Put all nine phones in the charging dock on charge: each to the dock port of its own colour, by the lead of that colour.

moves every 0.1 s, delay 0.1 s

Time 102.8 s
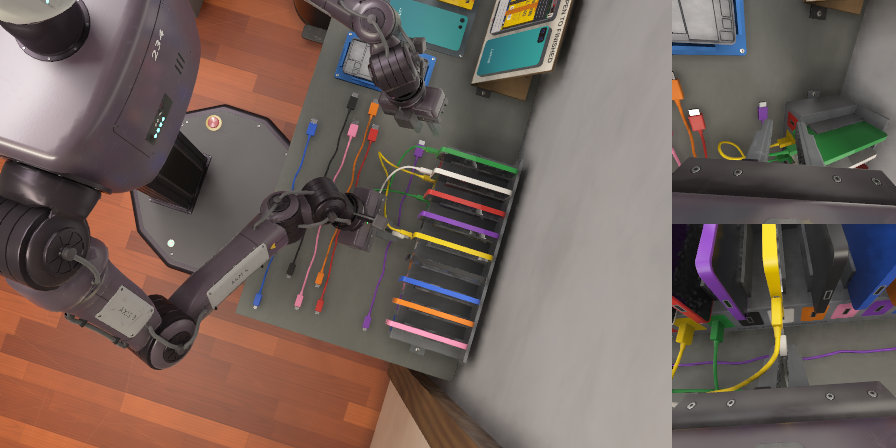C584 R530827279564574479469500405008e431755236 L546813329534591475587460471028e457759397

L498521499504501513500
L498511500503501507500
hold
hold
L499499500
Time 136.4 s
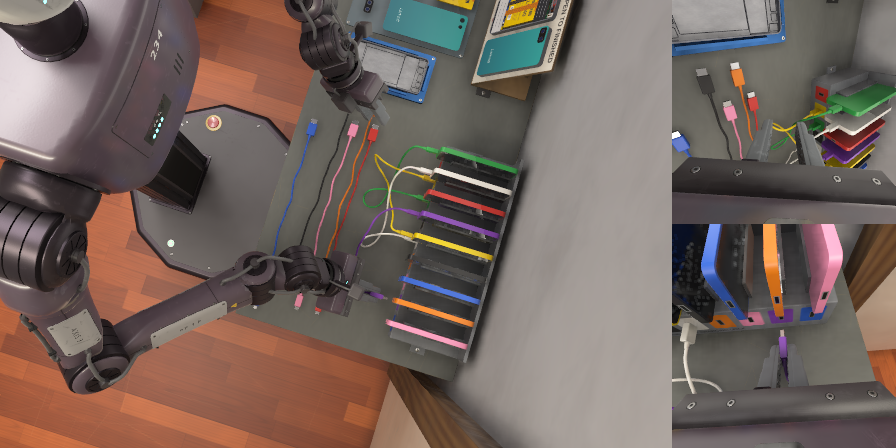C584 R520826249564574479469500405008e407753227 L521807333544585470576447462028e454740428

R501501499 L501525510512487515500e472544441
L499528506510492516500
L498524502506497514500
R499499500 L499516500503500509500
L499508500501500504500
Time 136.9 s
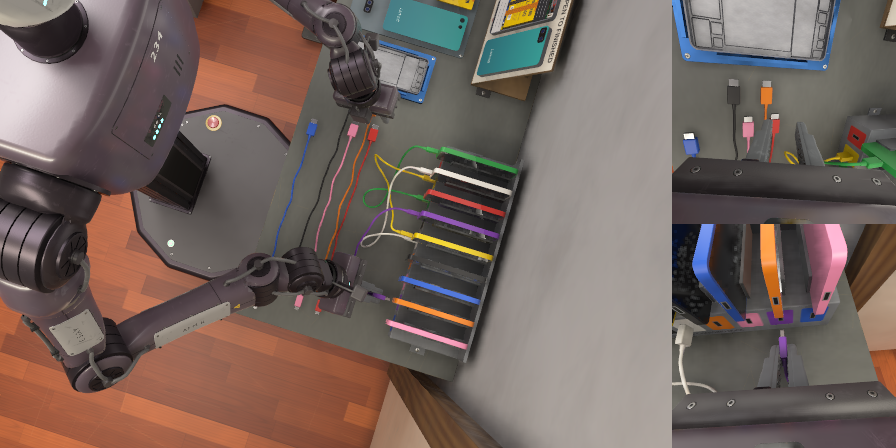C584 R521827249564574479469500405008e408753228 L522820337523597492592475470028e444758401

L499501501501500501500
hold
hold
hold
hold
L500500501
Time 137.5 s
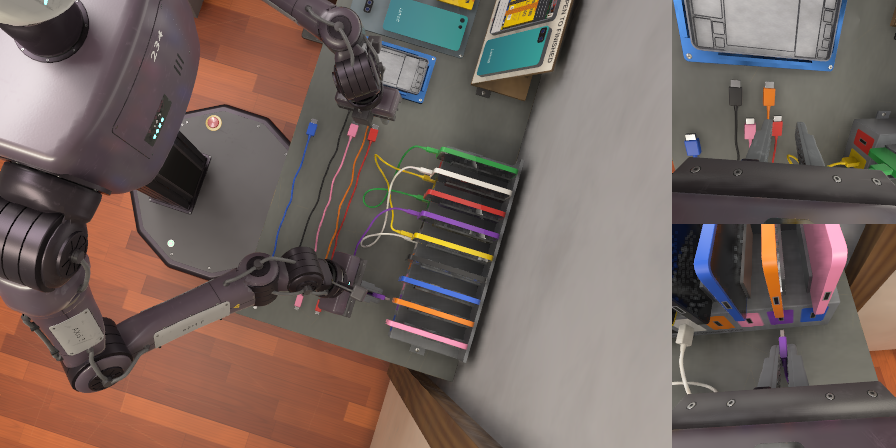C584 R520827249564574479469500405008e408753228 L522821337521597493593478469028e443760397

hold
hold
L499499501
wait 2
R501499500
R504499499
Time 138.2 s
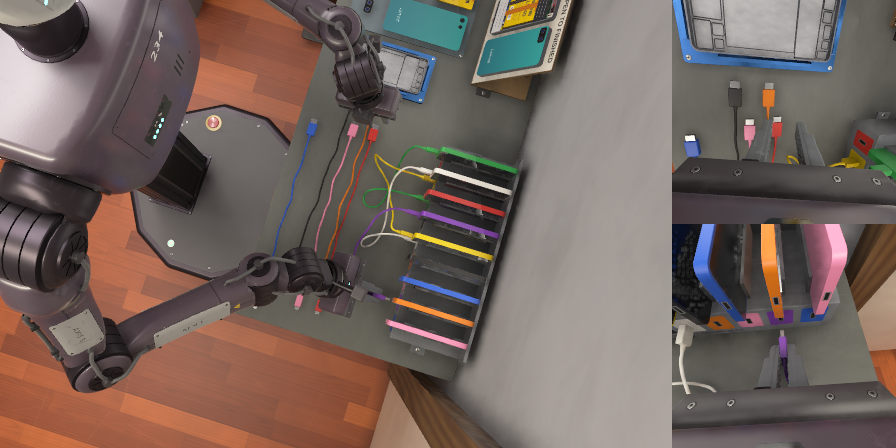C584 R521827249564574479469500405008e408753228 L522821337521597493592478469028e443760397

R507499498
R510499498500500499500
R511499497
R511500496
R512499496
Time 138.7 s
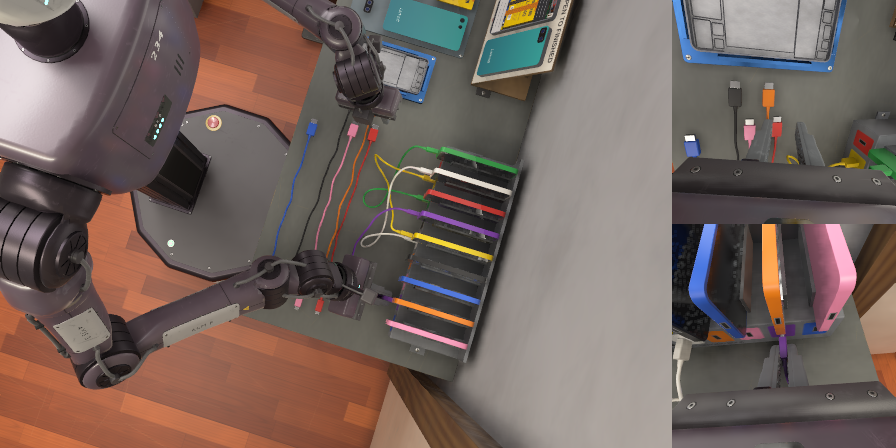C584 R526827247564574479469500405008e411754229 L522821337521597493593478469028e443760397

R516499494e514500501
R517499494
R515499495
R516499494
hold
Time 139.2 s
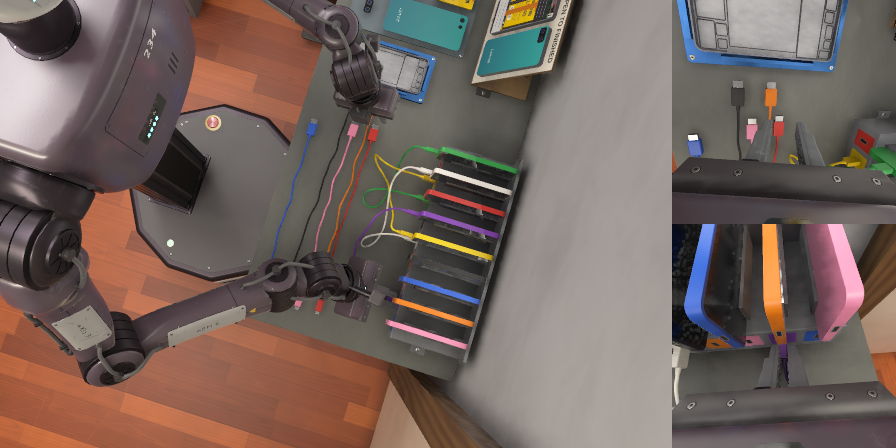C584 R527827247563575480469500405008e414754230 L521820338522597493592477469028e444760397

hold
R515499494
R510499496
R504499498
R500499500
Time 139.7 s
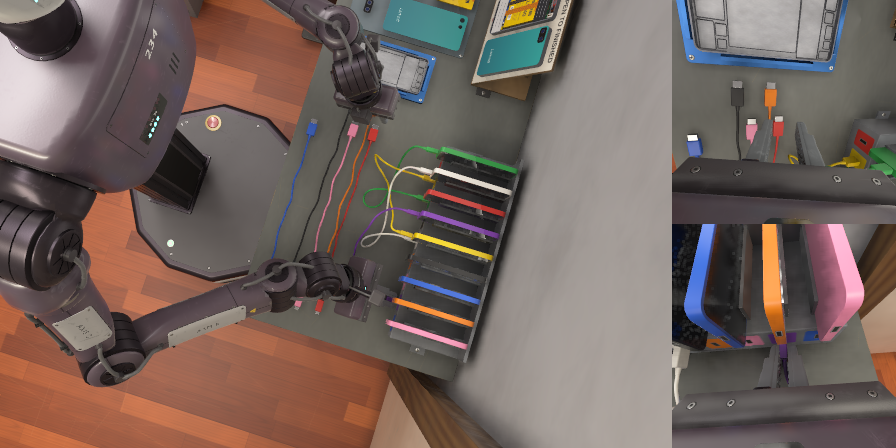C584 R527827247563575480469500405008e414754229 L521821338522597493592477469028e444760397

R498499501
R497499501
hold
hold
hold
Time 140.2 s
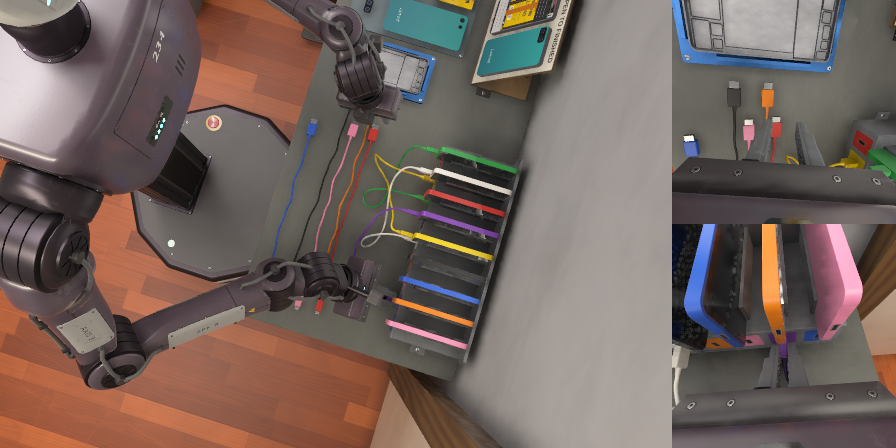C584 R527827247564574479469500405008e413754229 L522821337521597493593478469028e444760397

R497498501500500499510
R497498501500500499509
hold
hold
hold
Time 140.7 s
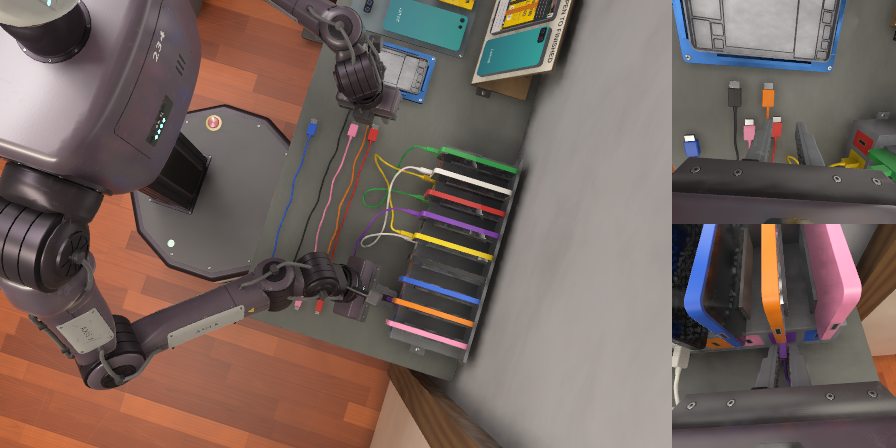C584 R527827247565573480469501405017e413754229 L522821337521597493593478469028e443759397

hold
L500500501
R497496501 L499501508
R493491503 L498501518
R484481505 L498501524
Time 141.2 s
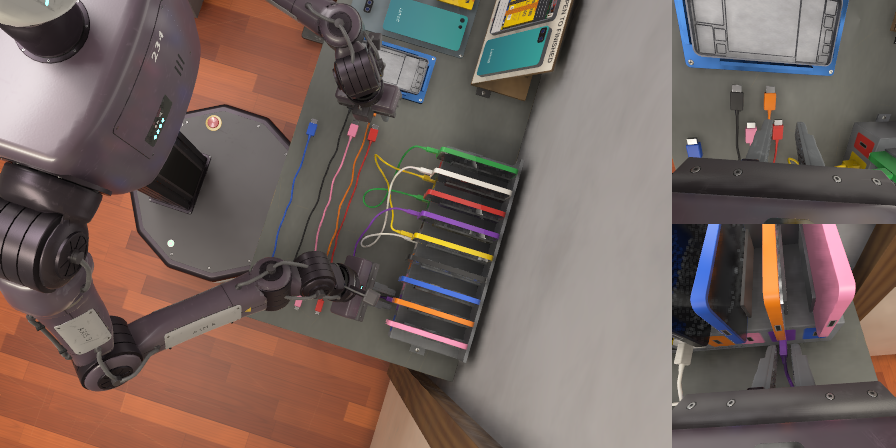C584 R526826247565573480469501405017e412754229 L522821340521597493593478469028e443759398

R475471508 L497501524499499500500
R469467509501501500500 L498500516
R468468508503503500504
R472476505507509501500e481491492
R478487501513514501500
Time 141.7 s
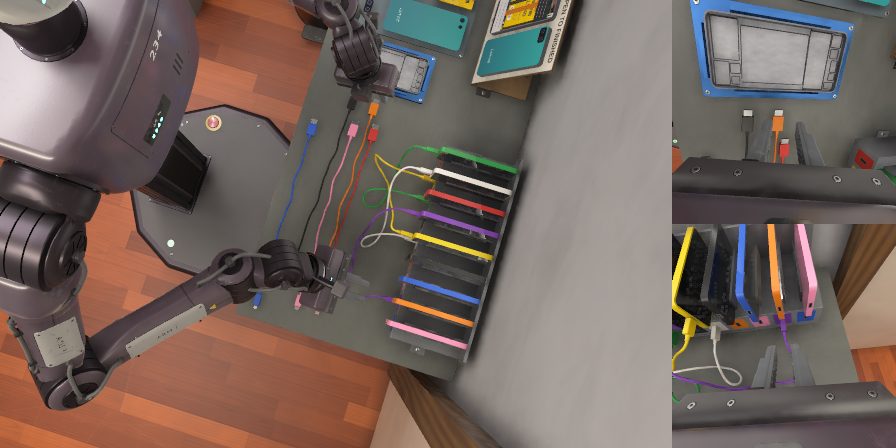C584 R511810252564574480466504406017e401748222 L521822348521597493593477470028e438758399

R481495499517518500500
R482499499519520500500 L499499501
R483501499520521501500
R483501498519522501500
R484501497516523500500
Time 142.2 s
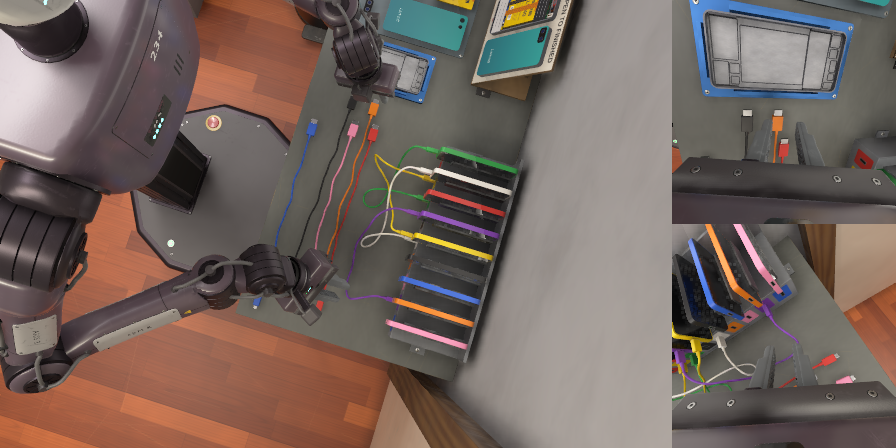C584 R501809251556581485435532431021e388749228 L521822348521597493593477470028e438758399

R485501497514525499500
R485500496511526499500e493503513
R485500495508527500500e500503505
R486500495507528500500e507504501
R486500496507528500500e511505499
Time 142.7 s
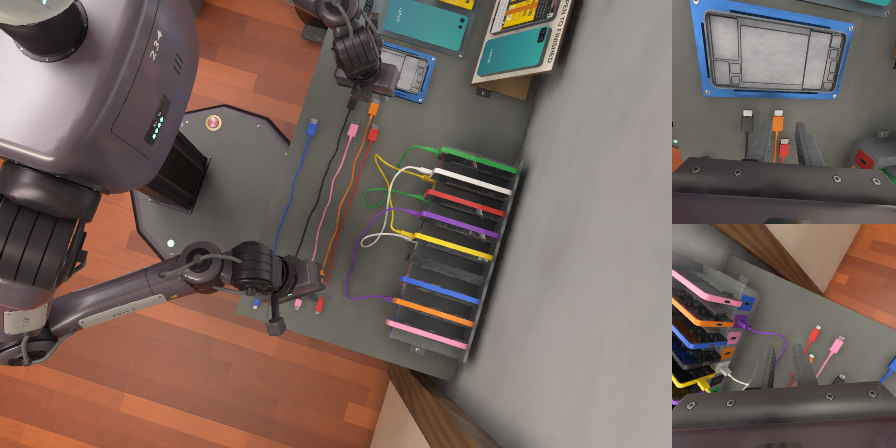C584 R493809249548585477413544479021e381751237 L521822348521597493593478470028e438758399

R485502496507527501500
R485504496507526502500
R488514497506521507500
R492524498506514513500
R496525499505507514500
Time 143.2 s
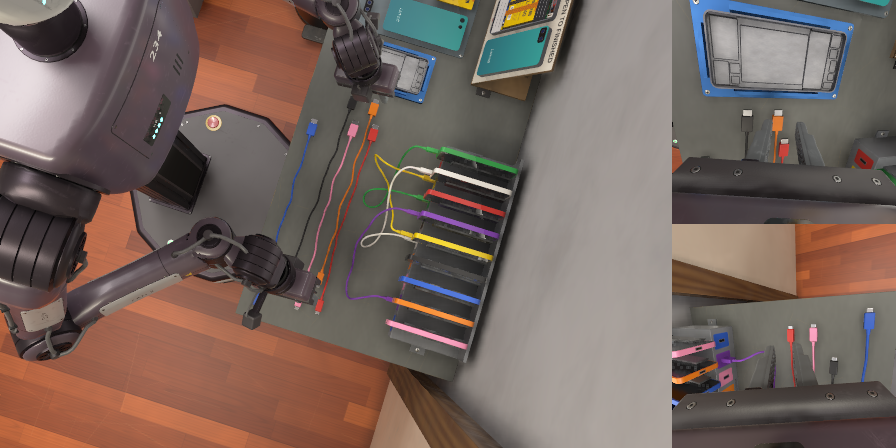C584 R486814247529591470411537526021e388755239 L521822348521597493593477470028e438758399

R498520500503502511500
R498512500502500507500
hold
R499500500500500500500
hold
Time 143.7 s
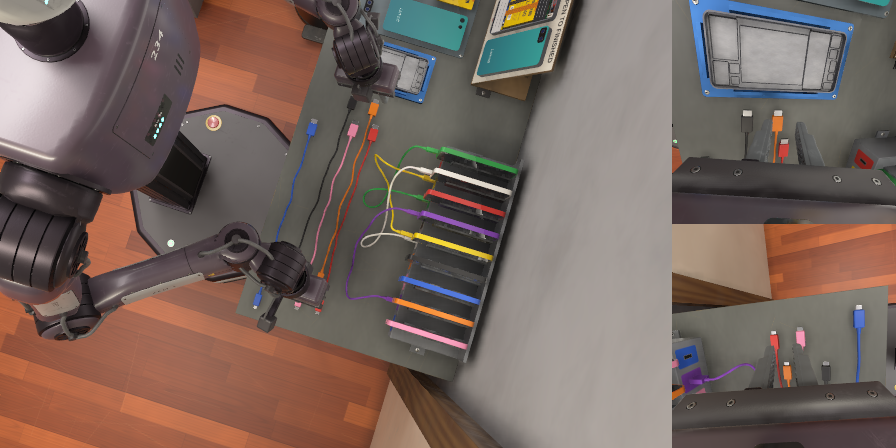C584 R486821247514596474408522531021e394759246 L521822348521597493593477470028e438758399

L499500500
L500503500501500503500
L500506500502501506500
L500511500504501510500
L499517500505501513500
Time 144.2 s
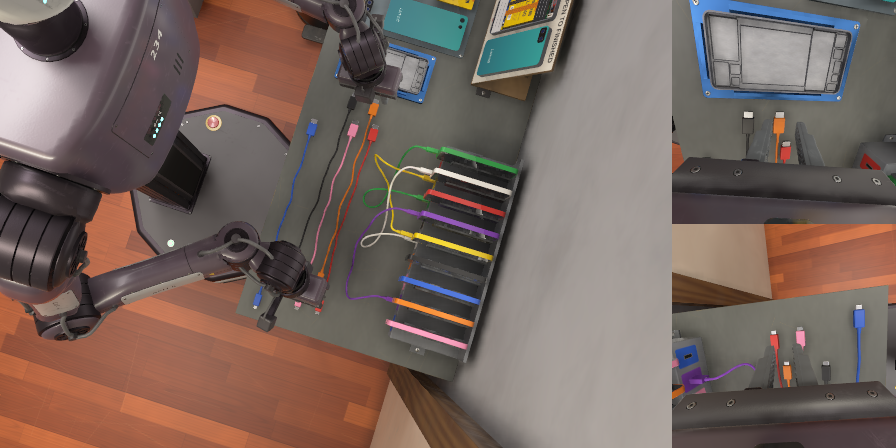C584 R486821247514595474408522531021e394759246 L521824348515599495594484469028e438760394

L499518498503501511500
L499516499502500507500
L498512501501500504500e513500501
L498507501501500501472e509499505
L499503501
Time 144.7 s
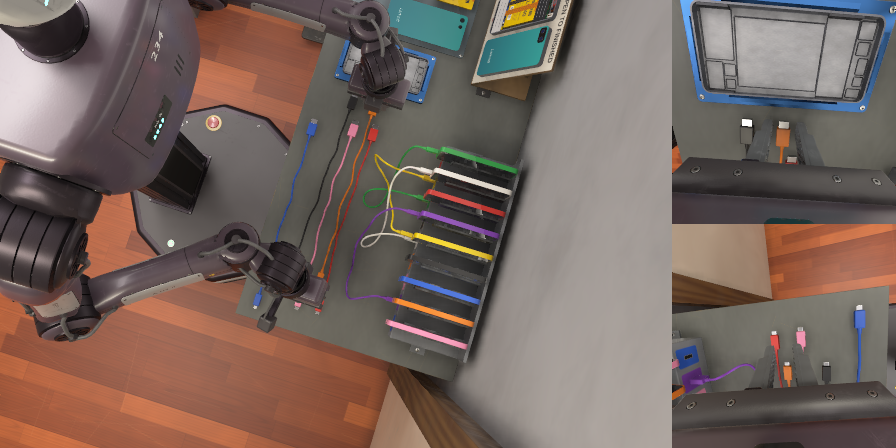C584 R486821247514595474408522531021e394759246 L521833348500600500595500468028e446763382

hold
hold
hold
hold
hold
L499496500499500499500
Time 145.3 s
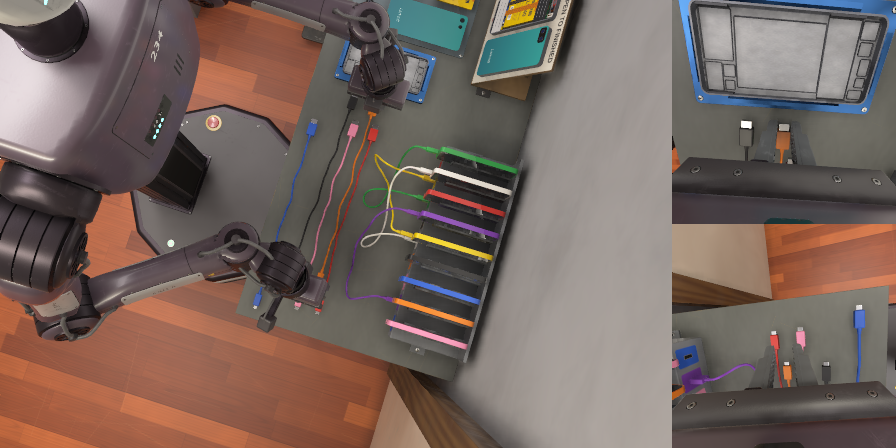C584 R486821247514595474408522531021e394759246 L521833348500600500595500468016e446763384

L500492500499501498500
L501489500497502492500
L501488500495503486500
L501489499493504481500e488479564
L501492497491504477500e492469572
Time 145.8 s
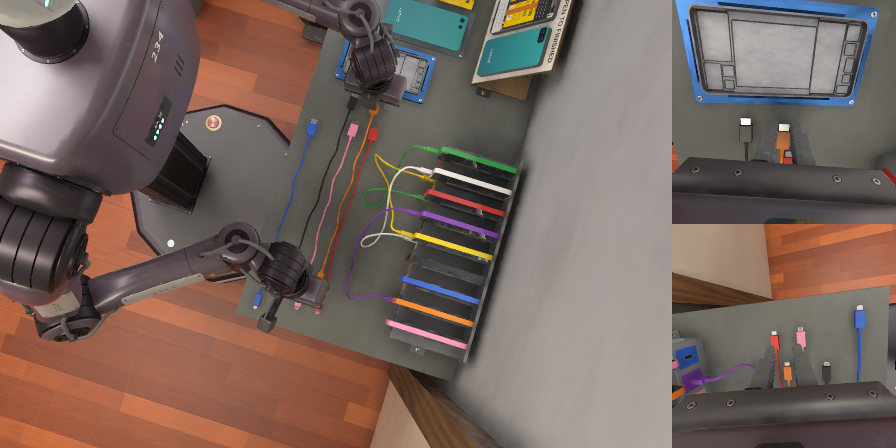C584 R486822247514595474408522531021e394759246 L522829348512599496593488466016e443761393

L501492496490505474500e498463567
L501491496490506473500
L502490496490506473500
L502489497490505473500
L500489498490505473500
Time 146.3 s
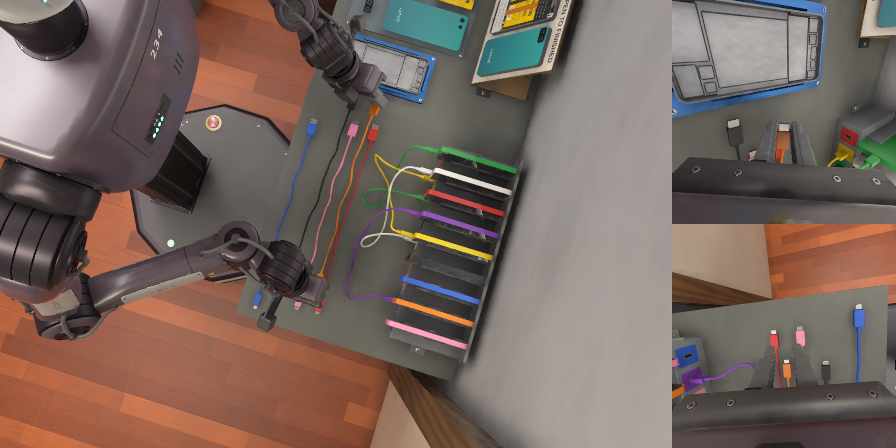C584 R486821247514595474408522531021e394759246 L523824345553581475573442464016e441744423

L498488498489506474500
L497486497486507476500
L496485496484508477500
L495485495484508479500
L494485495485508480500
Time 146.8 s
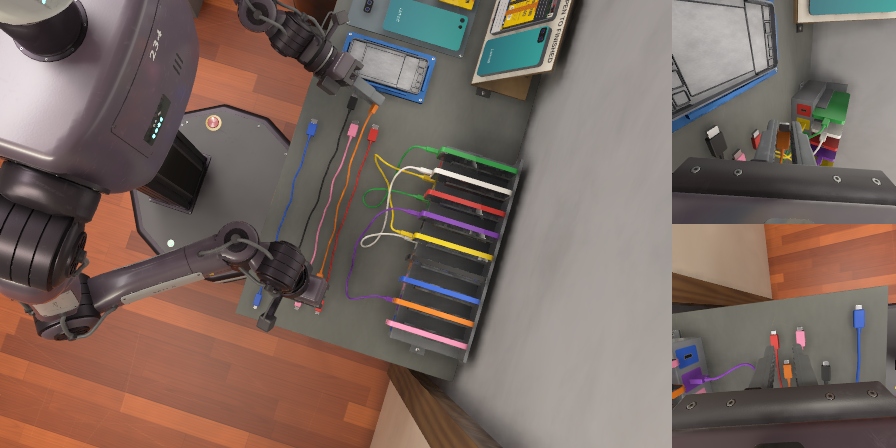C584 R486821247514595474408522531021e394759246 L522817344578540452533408477016e434741425

L495487496487506484500
L496491497491504489500
L497495498495503494500
hold
L499499500
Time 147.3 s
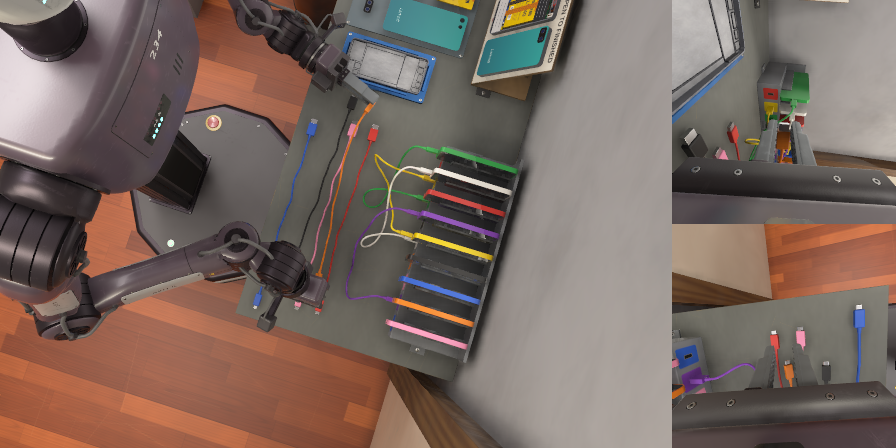C584 R486821247514595474408522531021e394759246 L520812342578509439507400495016e433744421

hold
hold
hold
hold
hold
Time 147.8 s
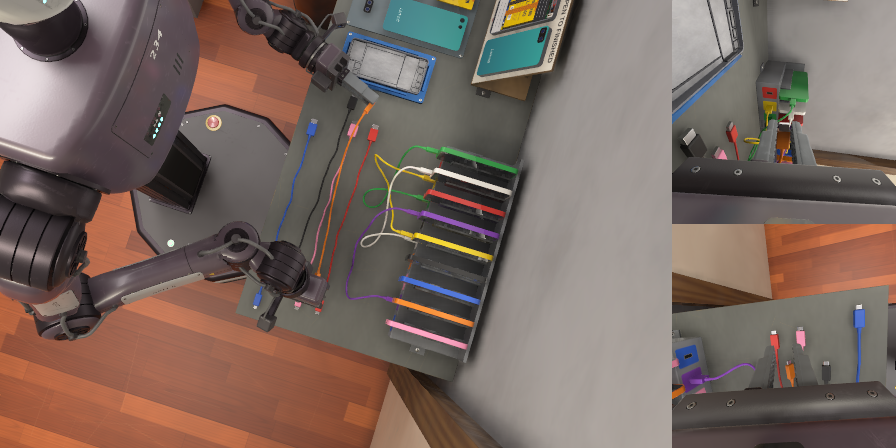C584 R486821247514595474408522531021e394759246 L520812342578509438507400495016e433744421

hold
hold
hold
hold
hold
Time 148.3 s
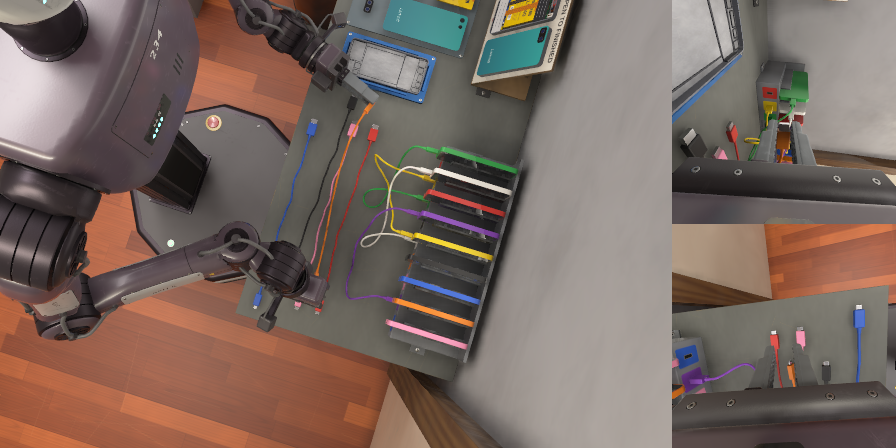C584 R486821247514595474408522531021e394759246 L520812342578509438507400495016e433744421

hold
hold
hold
hold
hold
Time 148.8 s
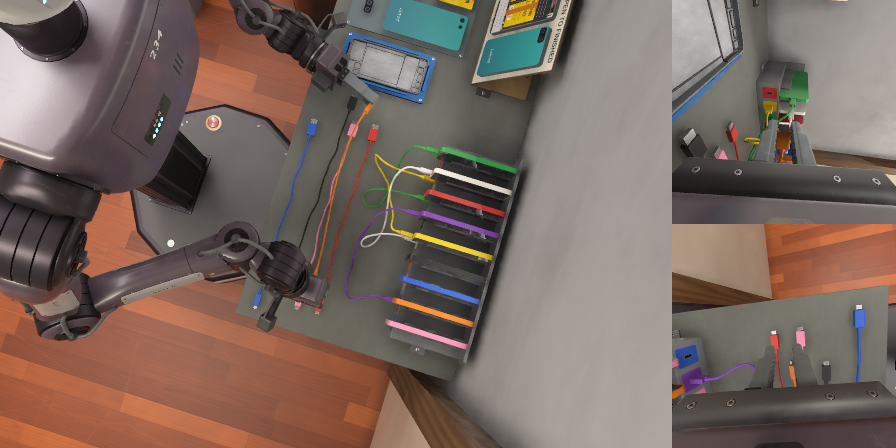C584 R486821247514595474408522531021e394759246 L520812342578509438507400495016e433744421

R500502499501498504500
R501505500502496509500
R502508504503495513500
R503510510504494514500
R505509519503496510500
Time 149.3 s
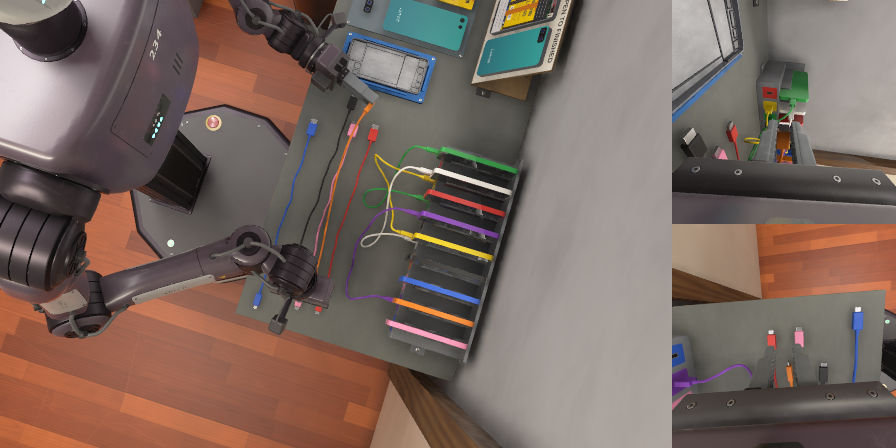C584 R486824248504597477404510527021e400760247 L520812342578509438507400495016e433744421

R505508525501498504500
R503510522
R501513515
R501511506
R500507501
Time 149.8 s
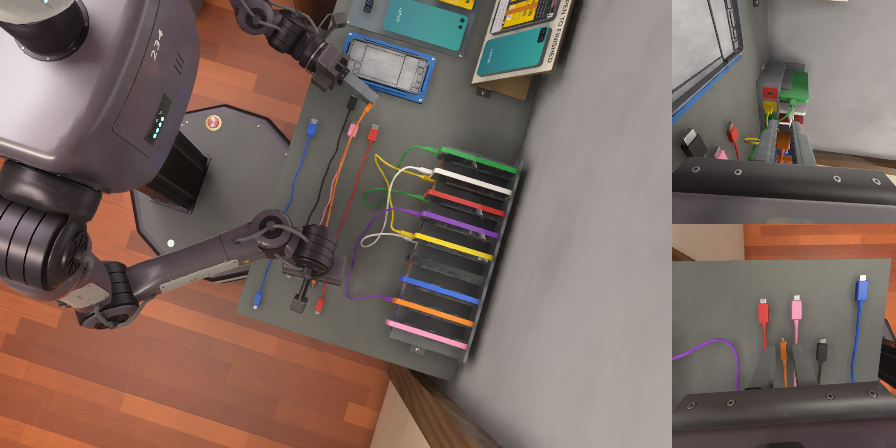C584 R489830258496598479403500523021e408762251 L520812343578509438507400495016e433744421

R499504500
hold
hold
R499500499500500500479
hold
hold
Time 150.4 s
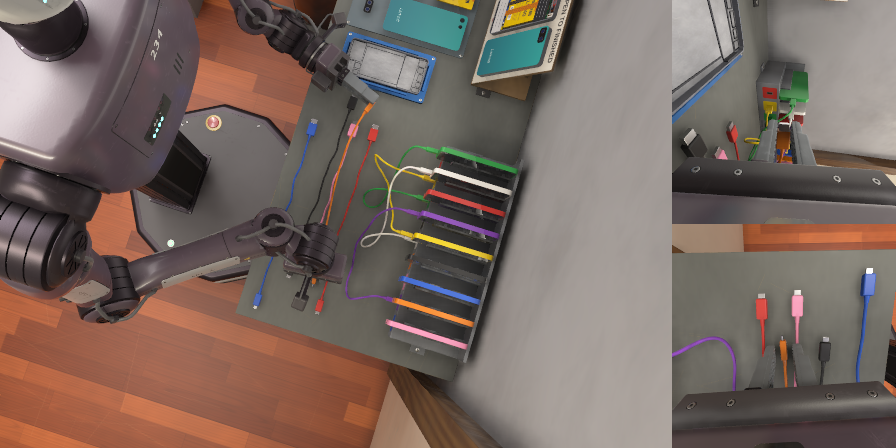C584 R489832259496598480403500523021e408763252 L520812343578509438507400495016e433744421

hold
hold
hold
hold
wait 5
R499494499 L498499501
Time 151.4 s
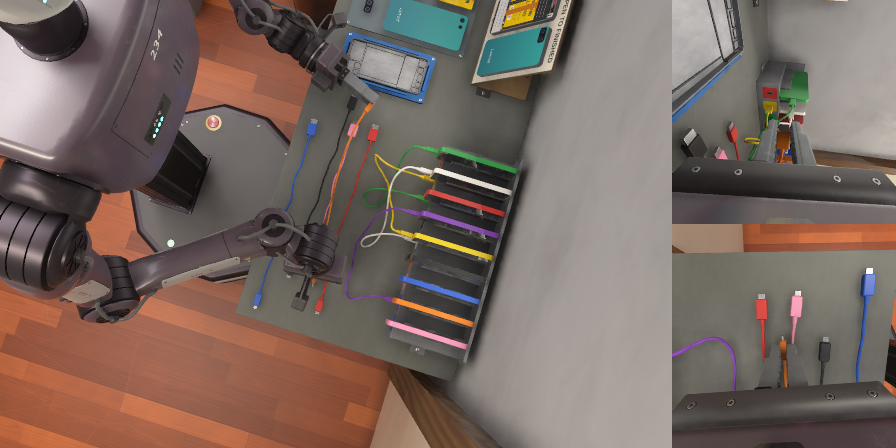C584 R489832258495598480403500523007e408763252 L520812343578509438507400495016e433744421

R497487499 L496500502501500500500
R492478501500499500500 L492502503503500503500e502493508
R488470505500496500500 L487505504506500508500
R489465511500488500500 L481509505511500514500
R493463517500481501500 L477511505515500519500
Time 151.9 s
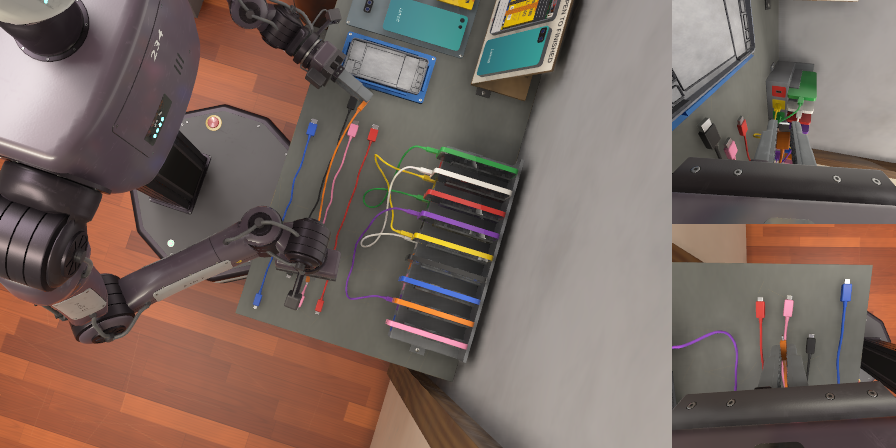C584 R486821260497598479402501518007e406761245 L516814344577520439516402488016e434741424

R500463519500476500500 L479503503514500519500
R508464516499473497500 L483490501511500515500
R515472507498473492500 L489474494507502509500
R519481497497474488500 L495464484503506503500
R522487490497476484500 L499469469502514500500
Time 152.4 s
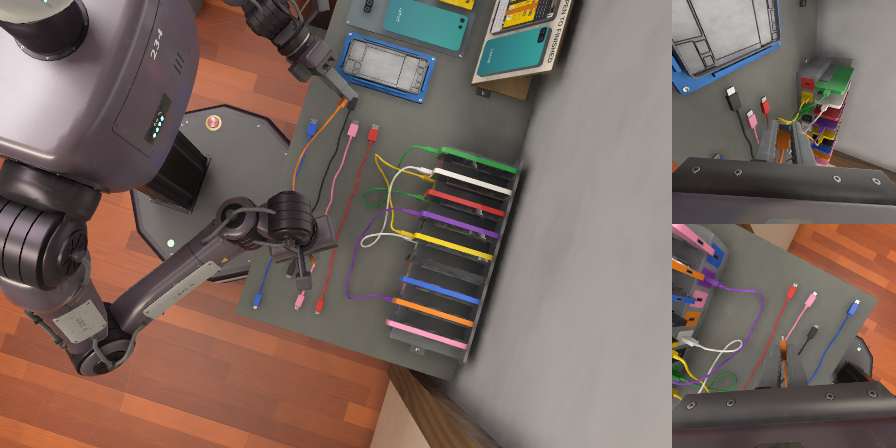C584 R490803267515596479405508470007e408756233 L508808344566552445540414467016e436728436

R523490487497477483500 L501479456501521500500
R524492487497476485500 L502487448501526501500
R524494487496476489500e466509543 L502492445501529501500
R520499485495477499500e486513552 L503493445501530501500
R517503484495477509500e512516555 L503494446502530501500
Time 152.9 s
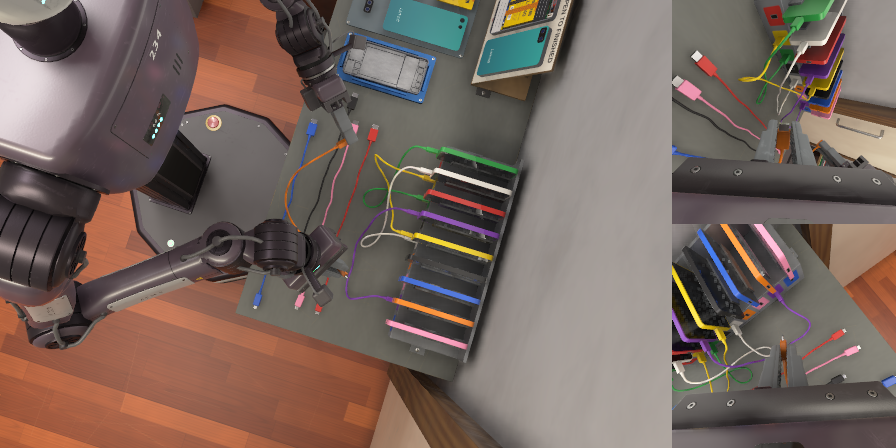C584 R504799260546588487433525430007e392757243 L508799318536553424522416451016e451731435

R515506485495477515500 L502494446502530501500
R515507486495478516500 L502493446502531501500
R514510487495480515500 L502493447502530501500
R513513488496484512500 L501493451501528501500
R513516490497490507500 L499493463501521501500
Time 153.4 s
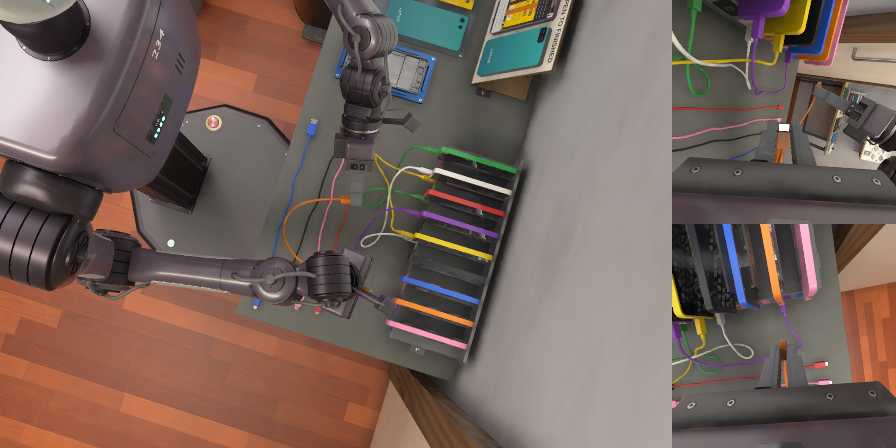C584 R513803252524597494463503407007e408764264 L510796289490556418492417444016e476746413

R512518493499496503500 L498494476501514501500
R509513497 L497496489501507500500
R506506499 L498498498
hold
R500499500
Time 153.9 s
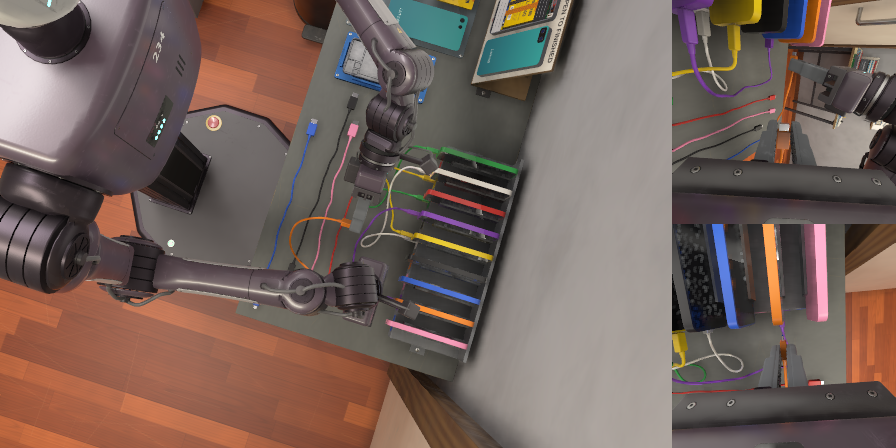C584 R518810249520598494469500405007e418764262 L509795280475558422482418445016e489747397

hold
hold
hold
hold
R499499501
hold
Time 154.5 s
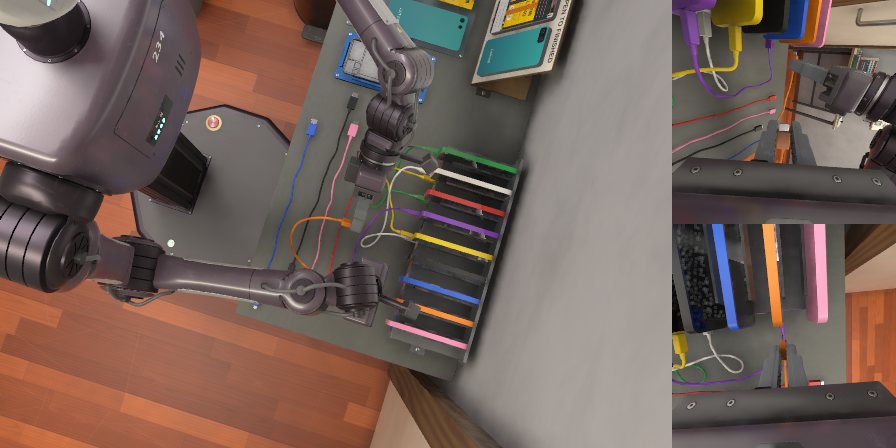C584 R519810249520598494469500405007e418764261 L510795280475558422482418445016e489747397

hold
hold
R501499500
R504499499499500499500
R507499498
R509500497
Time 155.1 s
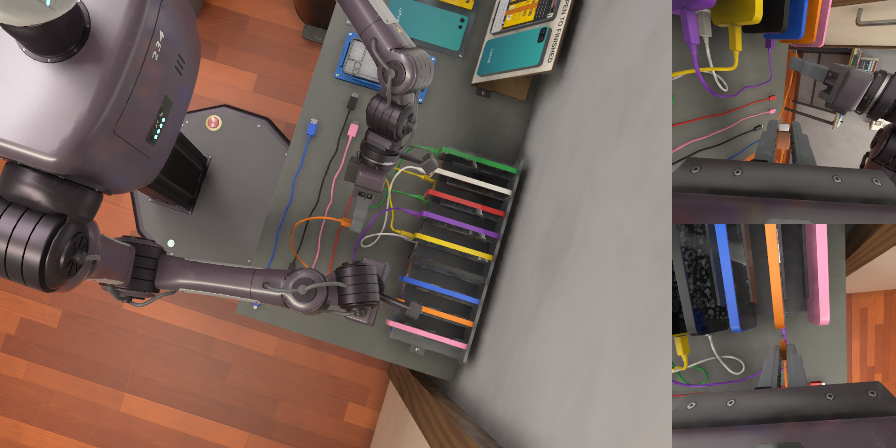C584 R520810249521598493469500405007e419763261 L510795280475558422482418445016e489747397

R512499497
R513499496
R514498496
R513498496
R513498496500500497500
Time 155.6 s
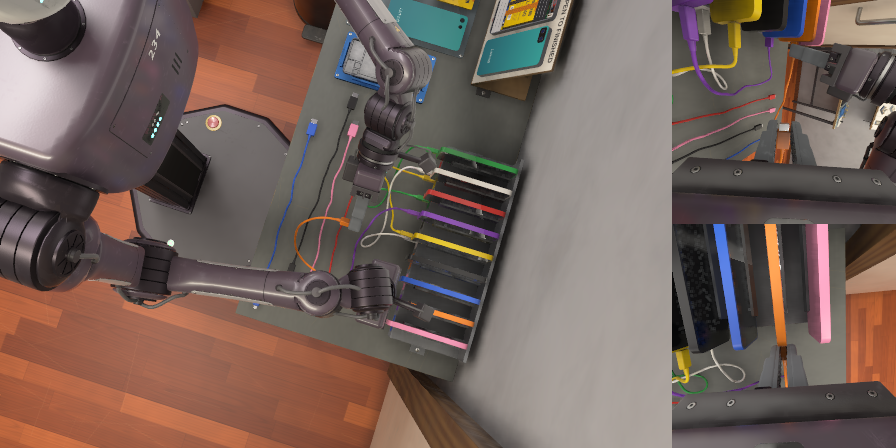C584 R524810248518598493469499405007e425763260 L509794280475558422482418445016e489747397

hold
hold
R512498496
R508498497
R504498499
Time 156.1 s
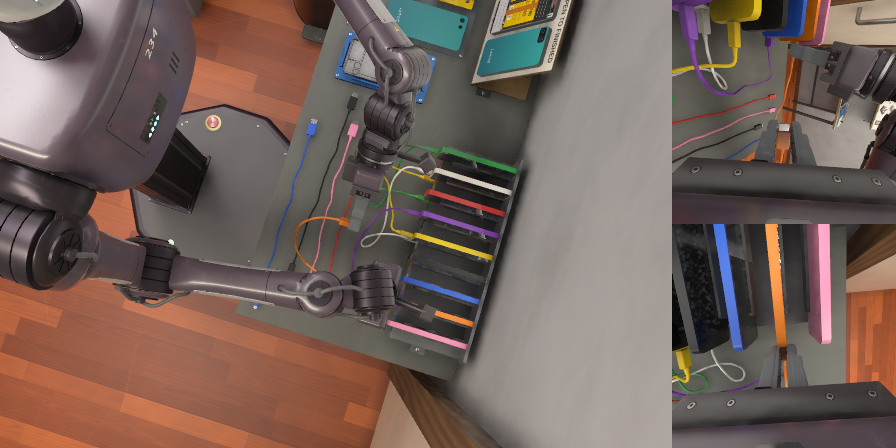C584 R524810248517598494469500405007e426762260 L509794280475558422482418445016e489747397

R502498499
R501498500
R501498500
hold
hold
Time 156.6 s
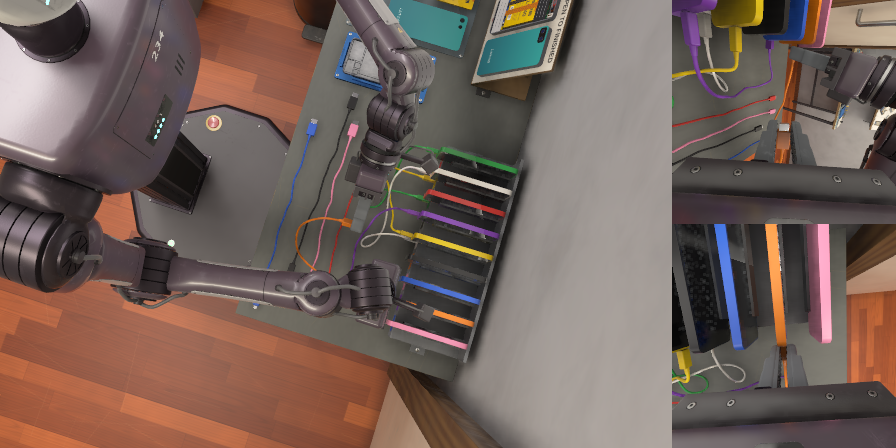C584 R524810248519598494469500405007e423763260 L510795280475558422482418445016e489747397

hold
R500498500500500498510
hold
hold
hold
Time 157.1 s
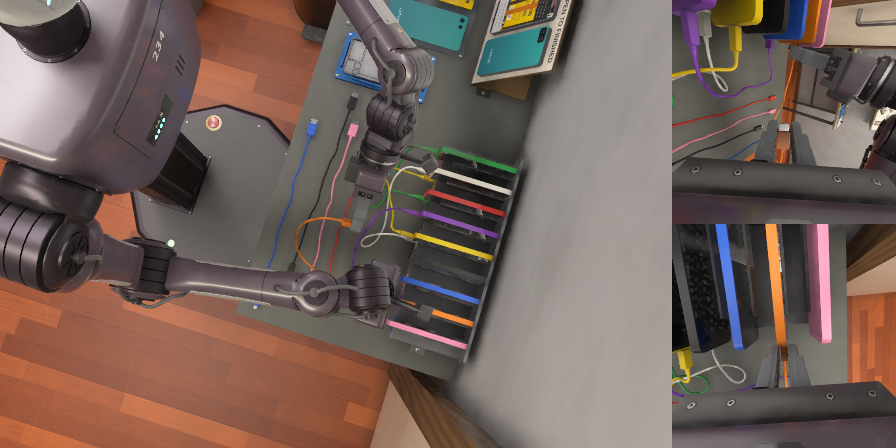C584 R524810248521598494469500405017e423763260 L510795280475558422482418445016e489747397

R499499500
R498494500
R495488500499500500506 L499499499
R489479499499502498500 L497500493
R482472496499504495500 L495500485
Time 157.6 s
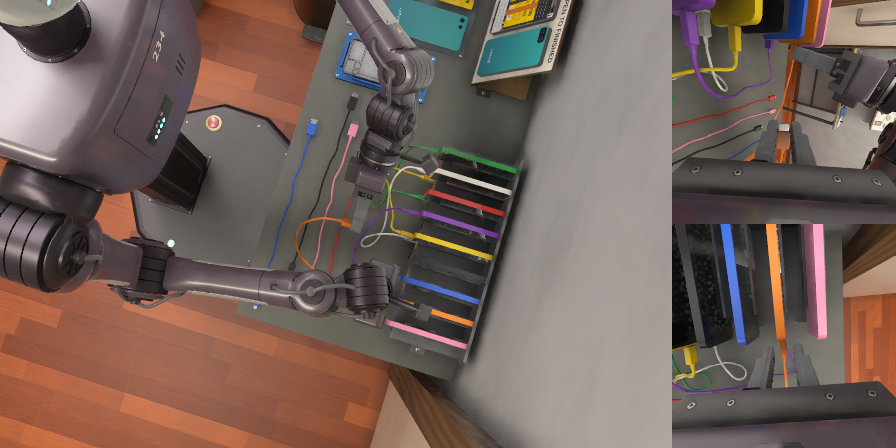C584 R523806248521597493469500405023e422763261 L510795279475558422482418445016e489747397

R470472489499508489500 L491499473
R461475482498511484500 L488499463e506504472
R456479480498513481500 L487499459
R458481484500512480500 L488499460
R467486497506506481500e445483538 L491499470
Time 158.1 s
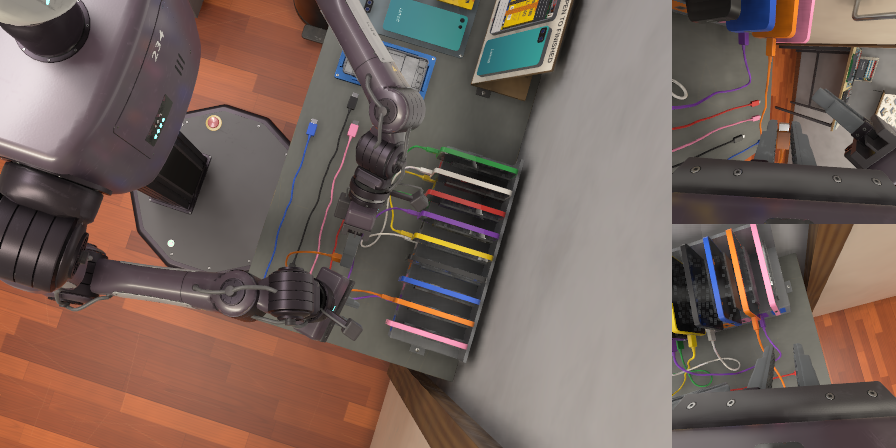C584 R504793241544588484453508412023e395761259 L505795262475558422482418445016e491749385

R476492511511500482500e472486575 L495499483
R484498521514496484500e491489562 L498500495
R489500525515494486500e497492528 L500500501
R491502525515492488500
R495506524515492489500
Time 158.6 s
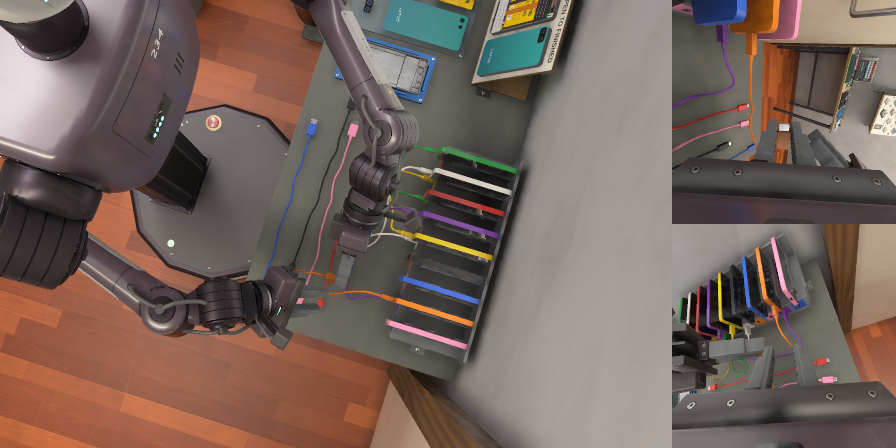C584 R494789249570571504463541417023e379753284 L503795255475558422483418445016e491750377

R502509521513494490500
R511512516507496494500 L499499500
R515512510502498498500
R512509506
R506505503500500500477
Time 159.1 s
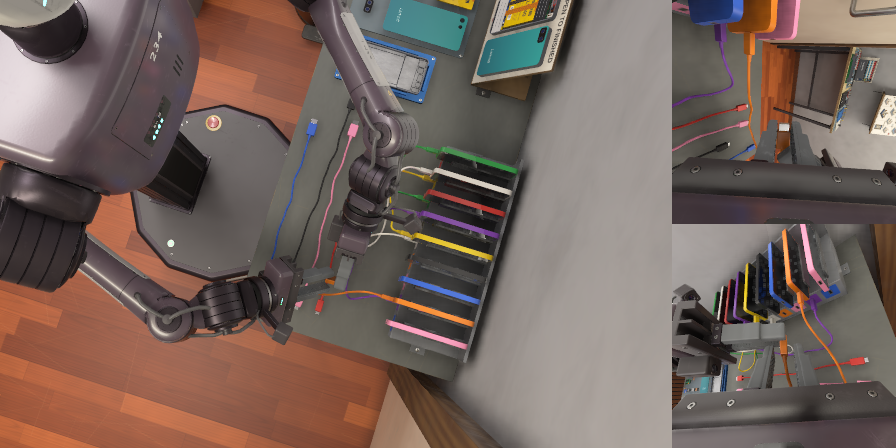C584 R498795257577561520475557422023e380754284 L503795254475558422482418445016e491750377

hold
hold
hold
hold
hold
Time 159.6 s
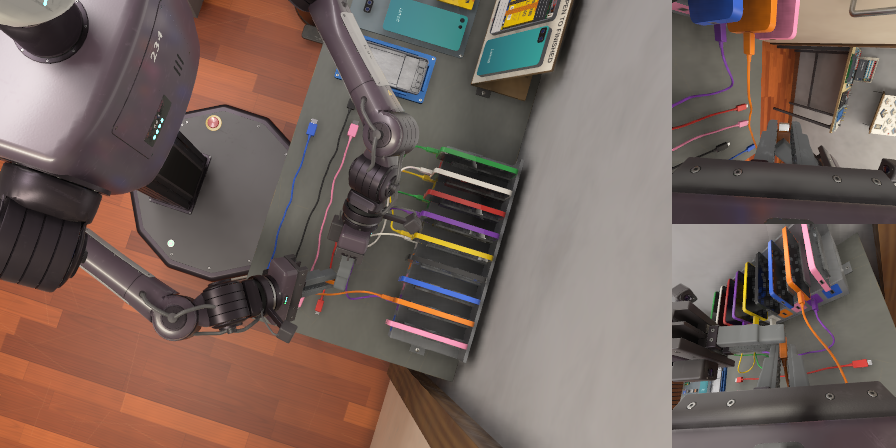C584 R499796257577561520475557422008e381754284 L502795254475558422482418445016e491750377

hold
hold
L499499501500500500512
hold
hold
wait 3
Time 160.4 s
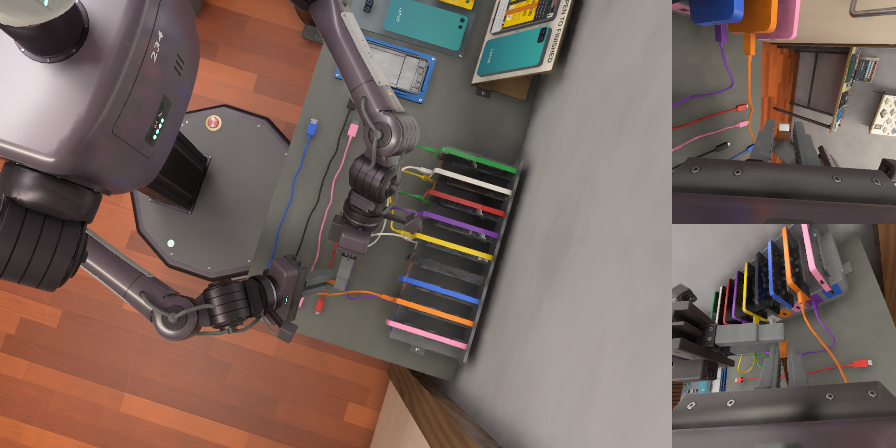C584 R499796257577561520475557422008e381755284 L503795254475558422482418445028e491750377

hold
L500497504
L501494508
L504491517500498500500
L508488527501494500500
R502500503498499502500 L509492534502487500500
